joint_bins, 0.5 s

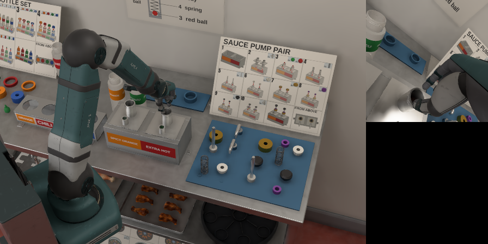R joints -24 19 127 -3 0, 502 209 180, 0 0 -100, 92 40 1, 13, tips 16 27 125, 15 67 126, 6 43 74. Torso joints 673. Base. Camera -166 -826 1350, 41 57 -71, 80 -61 -3

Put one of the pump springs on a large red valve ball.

128 116 125 143 128 33 128 128 128 128 128 128 128 128 128 128 128 128 128
